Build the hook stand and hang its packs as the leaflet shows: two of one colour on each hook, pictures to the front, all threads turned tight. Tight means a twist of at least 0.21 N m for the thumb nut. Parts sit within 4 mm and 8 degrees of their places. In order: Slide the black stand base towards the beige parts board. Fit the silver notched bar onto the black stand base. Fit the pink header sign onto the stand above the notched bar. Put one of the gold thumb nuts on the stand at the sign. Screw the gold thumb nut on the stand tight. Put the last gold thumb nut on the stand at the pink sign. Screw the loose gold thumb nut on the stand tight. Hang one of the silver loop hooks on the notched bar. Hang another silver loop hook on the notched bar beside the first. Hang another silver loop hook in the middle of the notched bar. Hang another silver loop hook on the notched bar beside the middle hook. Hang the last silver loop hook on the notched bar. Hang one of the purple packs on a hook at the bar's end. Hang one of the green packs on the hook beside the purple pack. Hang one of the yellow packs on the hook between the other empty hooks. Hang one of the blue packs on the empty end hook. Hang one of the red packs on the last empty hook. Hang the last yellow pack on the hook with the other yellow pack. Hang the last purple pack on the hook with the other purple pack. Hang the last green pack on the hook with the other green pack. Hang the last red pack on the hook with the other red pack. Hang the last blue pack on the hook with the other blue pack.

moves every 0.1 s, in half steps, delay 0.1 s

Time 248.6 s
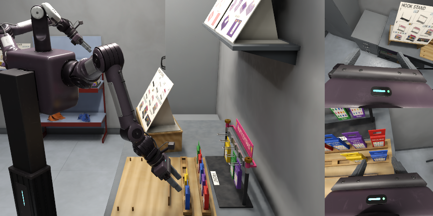C519 R520678522564577498497500400074e454552532 L389581759568572516523500403110e282548704

R526536496500502500500
R518522498
R506508499
hold
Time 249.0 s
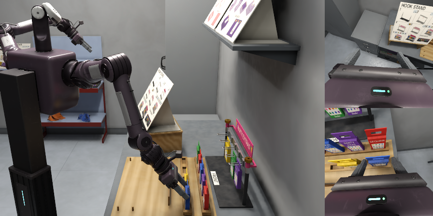C519 R526686521564577498496500400074e460560532 L390581759568572516523500403110e282548704

hold
R498498498500500500480
hold
hold
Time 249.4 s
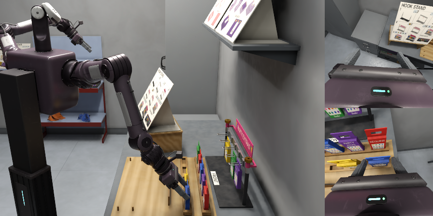C519 R526686521564577498496500400074e460561532 L389581759568572516523500403110e282548704

hold
R498498500
hold
hold
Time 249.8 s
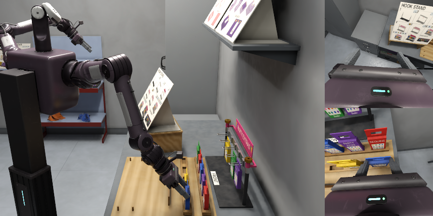C519 R527686522564577498496500400058e460561532 L390581759568572516523500403110e282548704

hold
R498478498
R500454500
R511428502e475444507
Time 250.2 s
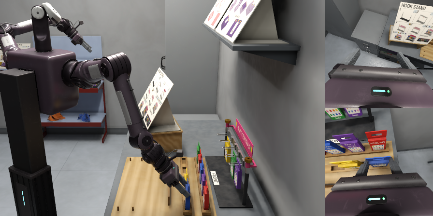C519 R527683521564577498496500400057e459559532 L390581759568572516523500403110e282548704

R524408507500498500500
R532400518
R537404531
R540418553
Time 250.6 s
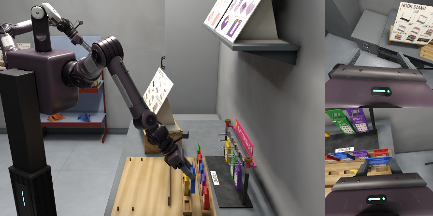C519 R533664524564577498497500400057e452546534 L389581759568572516523500403110e282548704

R540432571
R537450586500498500500
R535466595
R534480599
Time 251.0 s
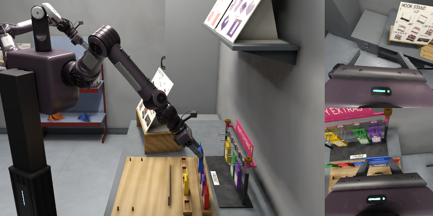C519 R542650541564577498498500400057e449538538 L389581759568572516523500403110e282548704

R536490601e536510517
R538500600e547520517
R538510600500498498500e552534515
R538518598e556546514
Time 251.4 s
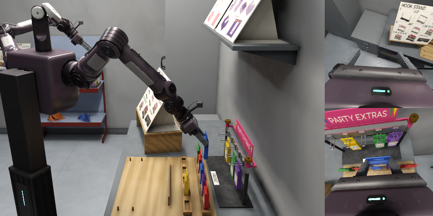C519 R550649564564577499498500400057e456540542 L389581759568572516523500403110e282548704

R534526599e561556516
R526532599e562562519
R517538599
R515542597500498500500
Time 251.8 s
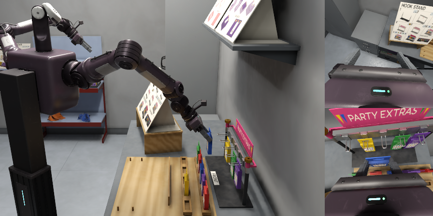C519 R557656586564577499499500400057e469551546 L390580759568572516523500403110e281548704

R516544595
R519546588
R523544579
R519532561
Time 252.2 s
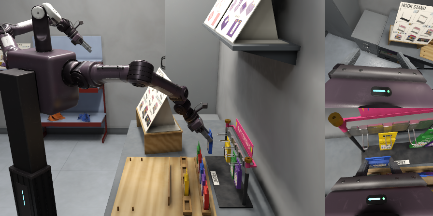C519 R561667607564577499500499400057e480571551 L389581759568572516523500403110e281548704

R513520540
R506508519
R499500504
R496496499502500500500
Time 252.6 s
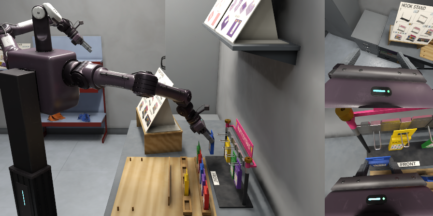C519 R565671615564577499500499400057e484583556 L390581759568572516523500403110e281548703

hold
hold
hold
hold
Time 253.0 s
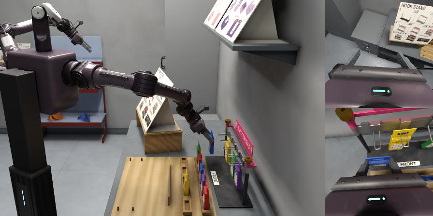C519 R564671615564577500499500400057e484583556 L389580759568572516523500403110e281548703

hold
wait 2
R512496497500500498500
R526496498
R531498500502500498500
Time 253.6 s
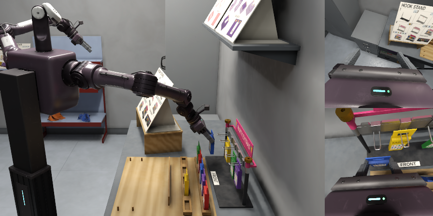C519 R566671614564577500500500400057e484583556 L389581759568572516523500403110e281548704

R528498498
R526498498
R528498498
R529500500
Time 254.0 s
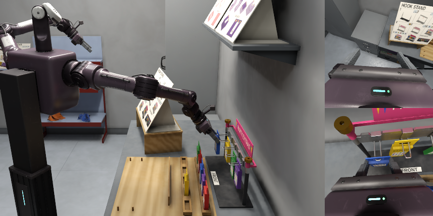C519 R573671614565576500499501400057e484587558 L390581759568572516523500403110e281548704

R528500498
R524500499
R520502500
R510500498
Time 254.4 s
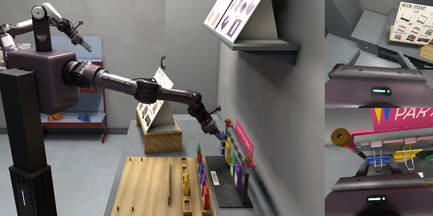C519 R580672615565576500500501400057e485592561 L389581759568572516523500403110e281548703

R502498498
hold
hold
R496496499500500500510
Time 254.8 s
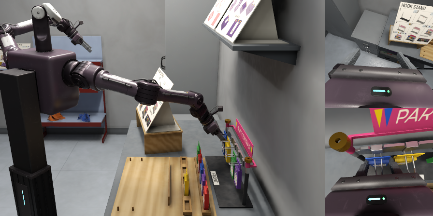C519 R581673615565576500500501400057e485593563 L389581759568572516523500403110e281548703

R496496499500500500506
hold
hold
hold
hold
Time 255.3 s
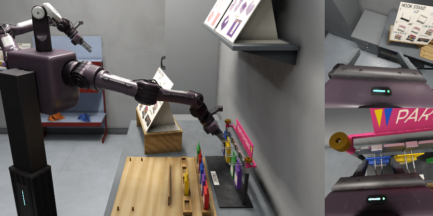C519 R581672615565576500500501400063e485593562 L389581759568572516523500403110e281548703

R496496499
R490484500
R480468500
R469450499
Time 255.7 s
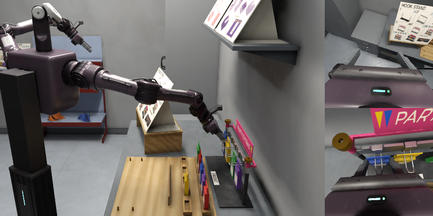C519 R580670615565576500500500400063e485592562 L390581759568572516523500403110e281548703

R465442497500500500511
R462448496
R459460492
R446478479
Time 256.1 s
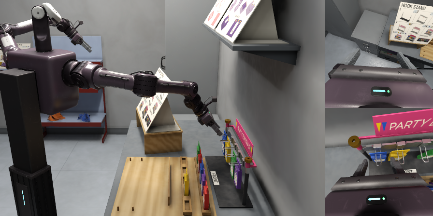C519 R573659614565576500500500400074e484583557 L389581759568572516523500403110e281548703

R431496464
R420512454500502500500
R415522449
R419534448500502500500
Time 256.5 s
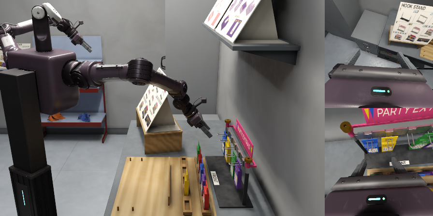C519 R558660606565576499499500400074e479569551 L389581759568572516523500403110e281548704

R427542448
R434548451498502502500
R443546455
R457536464
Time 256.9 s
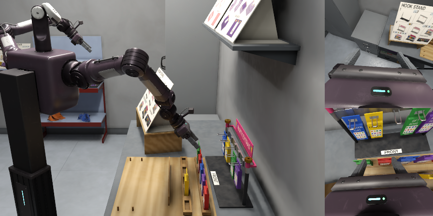C519 R543670595564576498497500400074e475559549 L389581759568572516523500403110e281548704

R470522476
R483510487
hold
hold
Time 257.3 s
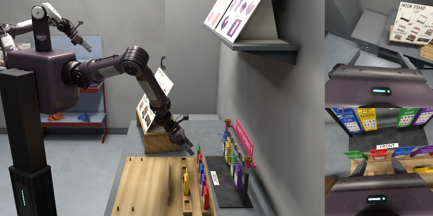C519 R538674590564577498497500400074e475558549 L389581759568572516523500403110e281548704

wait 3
R512512499
R524528499
R534540497
R536544496500502500500
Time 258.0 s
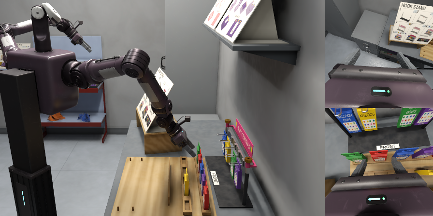C519 R541677590564577498497500400074e477561549 L389581759568572516523500403110e281548704

R528536496
R518522498
hold
R498500498
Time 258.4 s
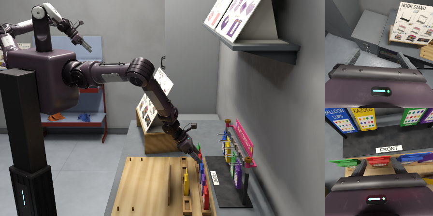C519 R548686590564577497496499400074e480569551 L390581759568572516523500403110e281548704

R498496498500500500480
hold
hold
hold
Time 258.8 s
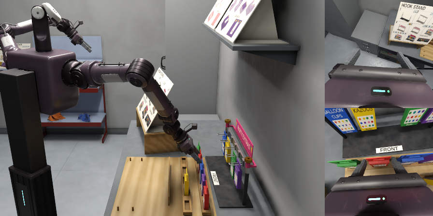C519 R548686590564577497496500400068e480570551 L389580759568572516523500403110e281548704

hold
hold
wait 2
R498480498
R502458498
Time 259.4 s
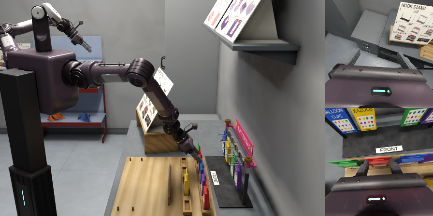C519 R548686590564577497496499400057e480570551 L389581759568572516523500403110e281548704

R521440493502498500500
R542436485
R557448463500496500500
R562468448
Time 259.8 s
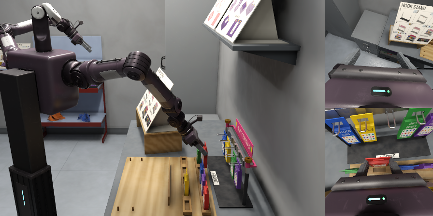C519 R555673587564577499498500400057e477563549 L389581759568572516523500403110e281548704

R548484449500498500500
R528494461500498500500
R510496479
hold
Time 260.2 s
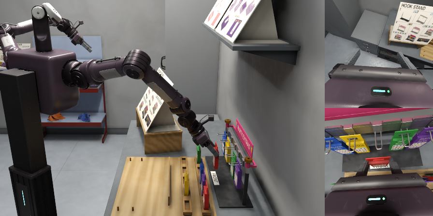C519 R564671578564577500500500400057e476561549 L390580759568572516523500403110e281548704

R496496499
hold
hold
hold
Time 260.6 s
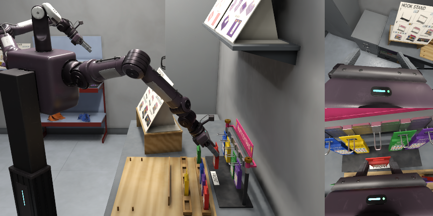C519 R564671578564577500500500400057e476561549 L389581759568572516523500403110e281548704

hold
hold
hold
R512498499500500498500
R526498498499500496500
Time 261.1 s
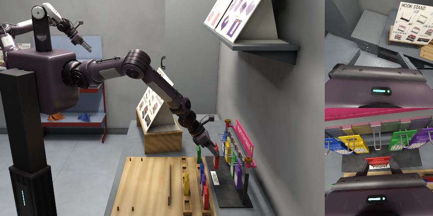C519 R564671578564577500500500400057e476561549 L389581759568572516523500403110e281548704

R530500498
R528500498
R528498498
R528498498
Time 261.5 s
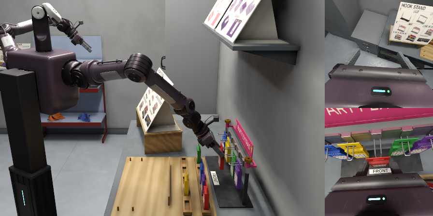C519 R571671577565576499500500400057e478565550 L390581759568572516523500403110e281548704

R528498498
R529500500
R526502498
R520502500
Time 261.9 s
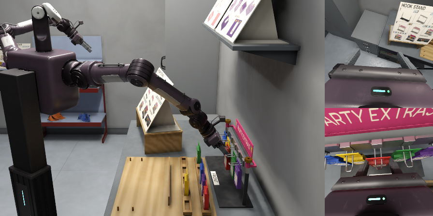C519 R578672577565576499500500400057e480570551 L389581759568572516523500403110e281548704

R510500500
hold
hold
hold
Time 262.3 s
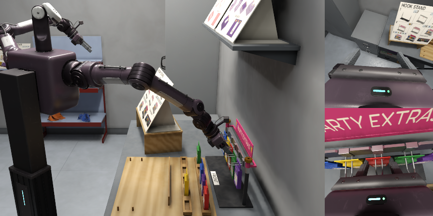C519 R581672577565576499500500400057e481573552 L389581759568572516523500403110e281548704

hold
R498498498500500500506
hold
hold
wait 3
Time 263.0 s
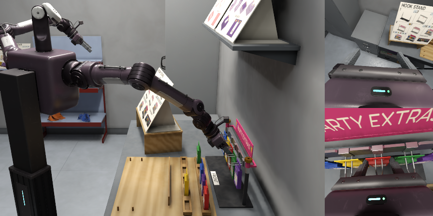C519 R581672577565576499500500400063e481573552 L389581759568572516523500403110e281548704

R492488500
R482470500
R471452500
R465440499
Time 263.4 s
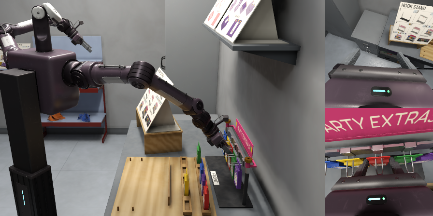C519 R581671577565576499500500400063e480570551 L390581759568572516523500403110e281548704

R460444494500500500511
R455458489
R442478480500500500500
R423494464
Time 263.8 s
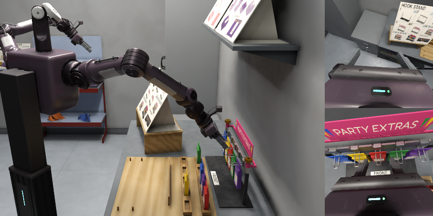C519 R572659577565576499500500400063e474558548 L389581759568572516523500403110e281548704

R410504454
R405510449500502500500
R405518447
R407526447
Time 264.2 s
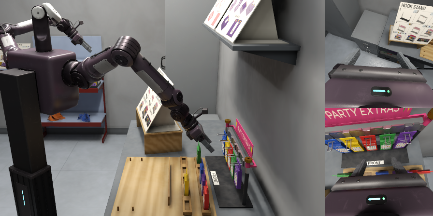C519 R554659567565576499499499400074e466547545 L389581759568572516523500403110e281548704

R409530446500502502500
R410532446
R413534447
R417538448
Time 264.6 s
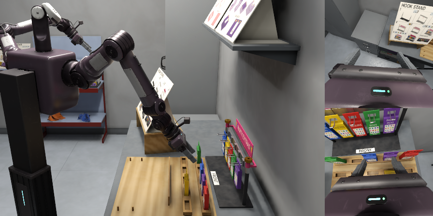C519 R534666555564577498497499400074e461542544 L389581759568572516523500403110e282548704

R431534458
R450526470500502500500
R471516482
R488506492
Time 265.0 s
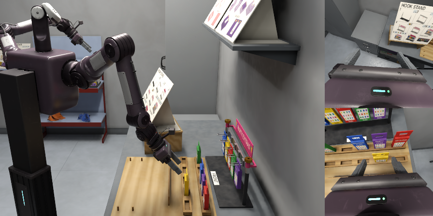C519 R519673546564577497497499400074e462544543 L389580759568572516523500403110e282548704

hold
hold
hold
hold
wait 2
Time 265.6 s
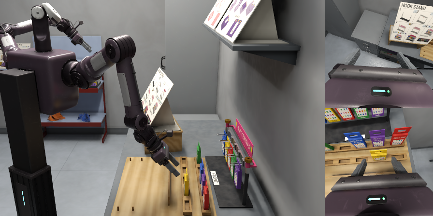C519 R518674545564577497496499400074e463545543 L389581759568572516523500403110e282548704

R510514500
R522530499
R532542497502500500500
R536544496
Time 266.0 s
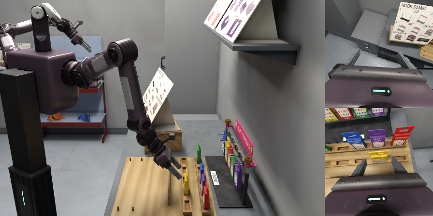C519 R521679545564577497497499400074e465548543 L389581759568572516523500403110e282548704

R528534498
R516522499
R506508499
R498500498
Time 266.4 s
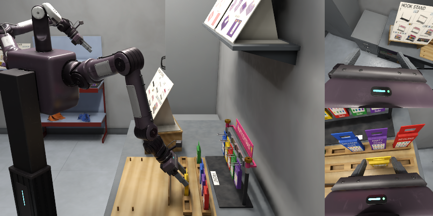C519 R527686545564577498497500400074e470556543 L390581759568572516523500403110e282548704

hold
R498498498500500500480
hold
hold
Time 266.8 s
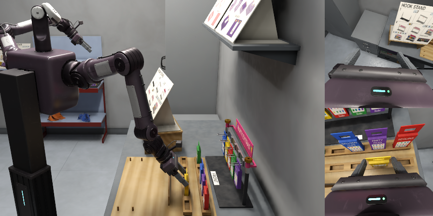C519 R527686545564577498496500400074e470557543 L389581759568572516523500403110e282548704

hold
hold
hold
hold
hold
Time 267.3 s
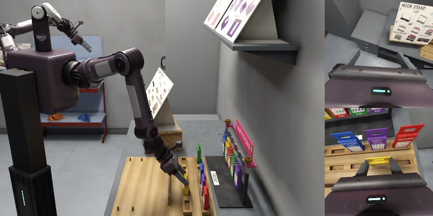C519 R527686545564577498496500400057e470557543 L389581759568572516523500403110e282548704

R498484498
R498468502
R499460516
R501460534
